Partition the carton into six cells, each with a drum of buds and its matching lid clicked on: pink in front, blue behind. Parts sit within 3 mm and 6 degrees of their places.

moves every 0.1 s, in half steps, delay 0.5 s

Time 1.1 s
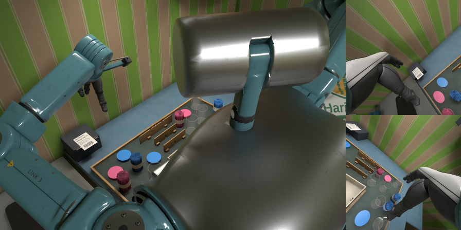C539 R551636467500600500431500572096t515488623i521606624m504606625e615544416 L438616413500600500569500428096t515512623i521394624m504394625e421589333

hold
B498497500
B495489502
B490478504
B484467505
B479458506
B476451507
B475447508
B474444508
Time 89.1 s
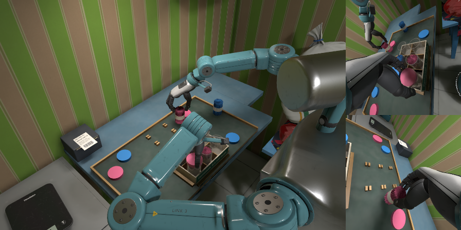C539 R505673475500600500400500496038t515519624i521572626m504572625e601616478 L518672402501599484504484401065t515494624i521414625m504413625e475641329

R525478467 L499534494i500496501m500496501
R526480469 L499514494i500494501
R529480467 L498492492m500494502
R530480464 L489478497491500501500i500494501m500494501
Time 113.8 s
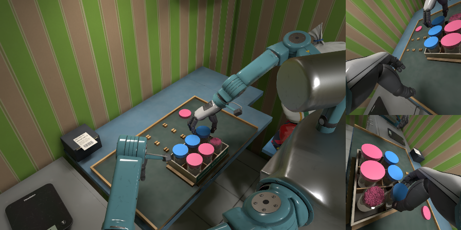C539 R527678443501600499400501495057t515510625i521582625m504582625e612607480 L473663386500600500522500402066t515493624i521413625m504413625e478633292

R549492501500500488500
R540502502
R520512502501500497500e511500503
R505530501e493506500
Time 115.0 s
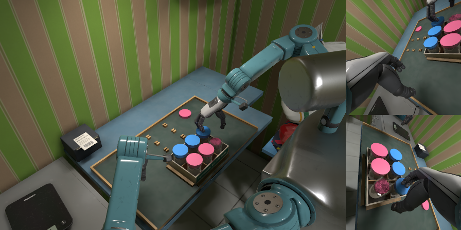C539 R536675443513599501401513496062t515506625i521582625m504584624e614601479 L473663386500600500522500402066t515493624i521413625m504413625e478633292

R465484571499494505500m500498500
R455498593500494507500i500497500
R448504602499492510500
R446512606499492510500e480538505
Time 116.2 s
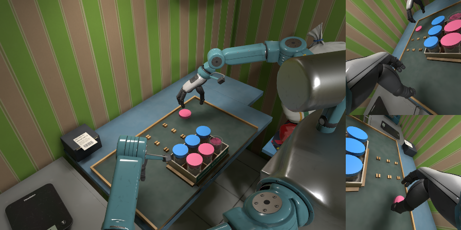C539 R515675486504600500401504485066t515506624i521587626m504587626e607616480 L473663386500600500522500402066t515493624i521413625m504413625e478632292

R501514502
R500506500
hold
hold
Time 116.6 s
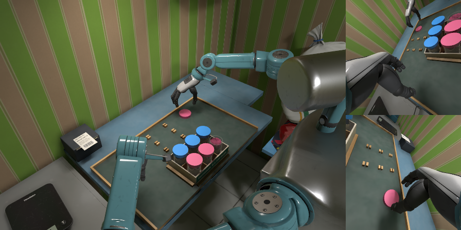C539 R511684495501600499402501482066t515506624i521587626m504587626e600625477 L473664386500600500522500402066t515493624i521413625m504413625e478632292

hold
R502514499
R501530497
R500542500
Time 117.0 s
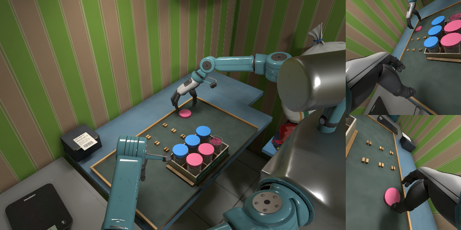C539 R511686495500600500402500482066t515506624i521587626m504587626e600626477 L473664386500600500522500402066t515493624i521413625m504413625e478632292

R498544501500502500500
R500534500
R499520498
R500508500
hold
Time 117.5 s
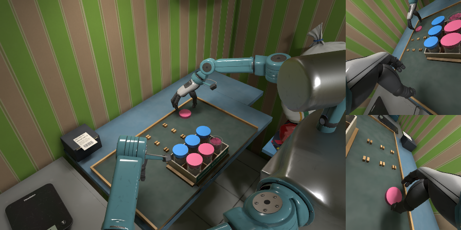C539 R511690495500600500402500482066t515506624i521587626m504587626e599628477 L473663386500600500522500402066t515493624i521413625m504413625e478632292

hold
R500502500t500504500i500496500m500495500
R500504500
R500504500t500504500i500496500m500495500
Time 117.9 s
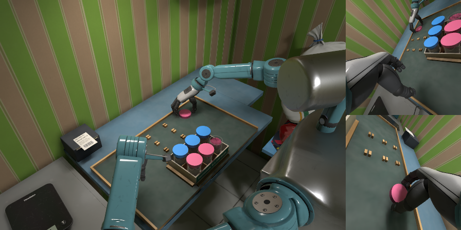C539 R511697495500600500401500483066t515506624i521587626m504587626e598632476 L473663386500600500522500402066t515493624i521413625m504413625e478632292

Rt500504500i500496500m500495500
Rt500504500i500496500m500495500
R500496500t500504500i500496500m500495500
R500480500t501500500i500500499m500499500
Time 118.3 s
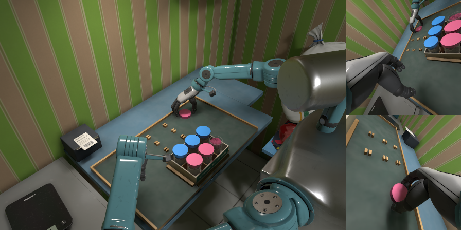C539 R511697495500600500401500483060t515509625i521584626m504584626e598633476 L473664386500600500522500402066t515493624i521413625m504413625e478632292

R502460496t500506499i500497499m500499499e508468509
R507438480501500497500t501511499i500494499m500497499
R515424459500502496500t500514499i500492500m500496499
R527422431500504493500m500495499
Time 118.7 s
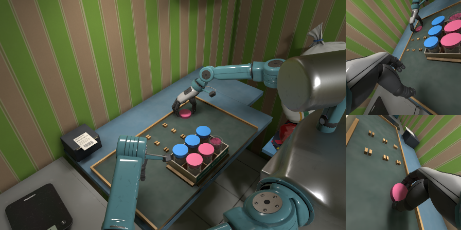C539 R511697495500600500401500483054t515511625i521580626m504579626e598633476 L473664386500600500522500402066t515493624i521413625m504413625e478632292

R538432411501506490500t500514499i500491499m500493499
R542444397500506488500e536426502 L500500500
R543454392500506488500e523432496
R545462386500506488500e516436491
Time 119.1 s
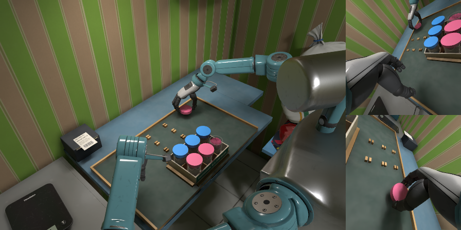C539 R512685490502600500401502484052t515512624i521580625m504579625e603623479 L473664386500600500522500402066t515493624i521413625m504413625e478632292

R547470385499506487500e506446487
R545476383499506487500e495452484
R545486386499506487500e486454480
R540494398498506489500e481460479
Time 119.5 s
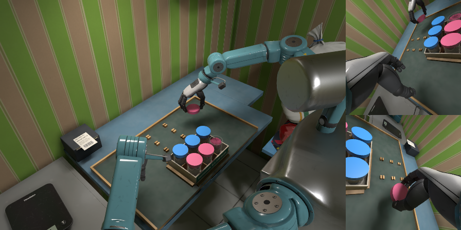C539 R521672470509600502401509488052t515512624i521579625m504578625e611608480 L473664386500600500522500402066t515493624i521413625m504413625e478632292

R535502417499506491500
R524512442499504494500
R514520464500502496500
R506520483
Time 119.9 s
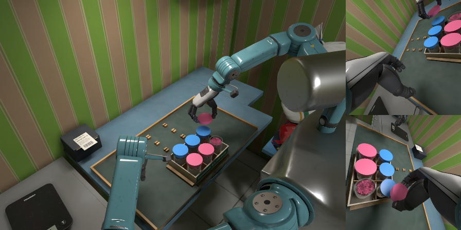C539 R531667445518598502402518493052t515512625i521579625m504578625e610596476 L473663386500600500522500402066t515493624i521413625m504413625e478632292

R501514495499500498500
hold
hold
hold
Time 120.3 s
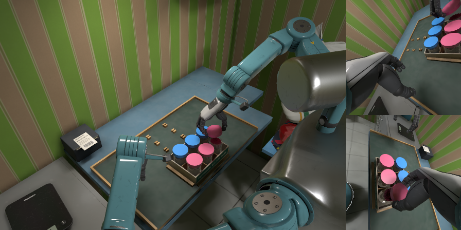C539 R537669431522597501403522496052t515512625i521579625m504578625e606593473 L473663386500600500522500402066t515493624i521413625m504413625e478632292

hold
R500512500501500502500
R499522498503500501500
R499522498503498501500
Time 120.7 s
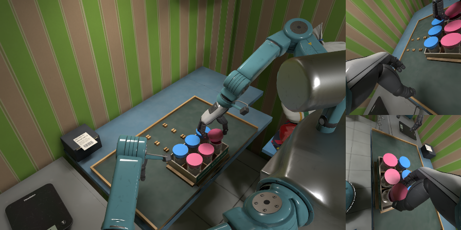C539 R537671431523597501403523496052t515512625i521579625m504578625e605594473 L473663386500600500522500402066t515493624i521413625m504413625e478632292

R500516500
R504510500500500500500
R510504501501500502500
R513504502500500512500
R513504502498500524500
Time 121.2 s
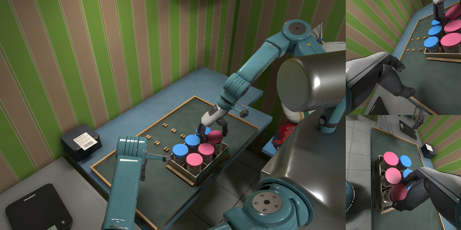C539 R537674431523597502403523496052t515512625i521579625m504578625e604595473 L473663386500600500522500402066t515493624i521413625m504413625e478632292

R512506500498500529500e544522523
R509508499498500529500e536526518
R505510501498500517500e524522514
R503510505
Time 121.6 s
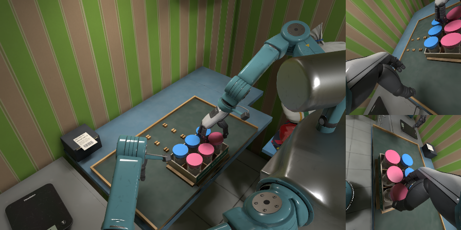C539 R538676431519598503402519496052t515512625i521579625m504578625e606596475 L473663386500600500522500402066t515493624i521413625m504413625e478632292

hold
hold
R501500502
hold
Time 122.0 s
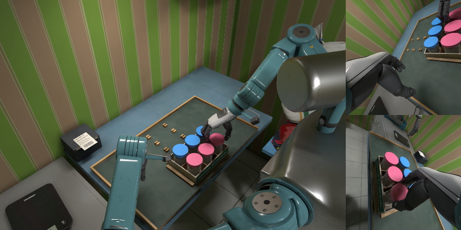C539 R540677431501600501400501495052t515512625i521579625m504578625e612600478 L473663386500600500522500402066t515493624i521413625m504413625e478632292

Rt501511499i499494499m500496499
R500502500t500504500i500498500m500499500
Rt500499500i500501500m500501500
R500502500t500499500i500501500m500501500
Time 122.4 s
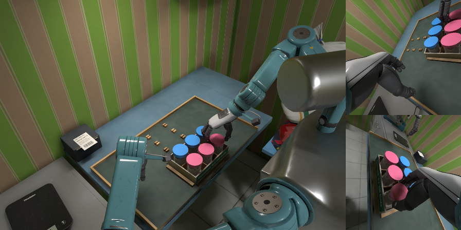C539 R540678432501600501400501495052t515512625i521579625m504578625e614602479 L473663386500600500522500402066t515493624i521413625m504413625e478632292

Rt500498500i500502500m500502500
R500500500t500498500i500502500m500503500
R500496500t500494500i500506500m500507500
R499484498500500496500t500496500
R498474497498500489500t500498500
R502472499499500482500
R512476500500500479500t500501500
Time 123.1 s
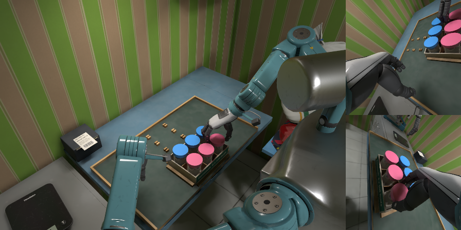C539 R540679432501600501400501495057t515509625i521581625m504581625e614602479 L473663386500600500522500402066t515493624i521413625m504413625e478632292

R533484501500500484500
R549492501500500488500
R540502502
R520512502
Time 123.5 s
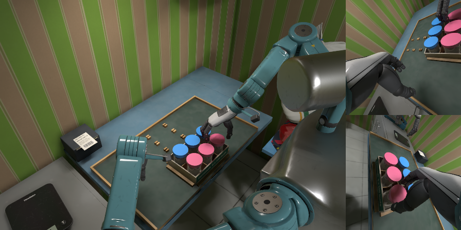C539 R540674431508600501400508495066t515506625i521586625m504587625e613597477 L473663386500600500522500402066t515493624i521413625m504413625e478632292

R504530500e492510502
R502544499
R504540500
R508534502i500504501
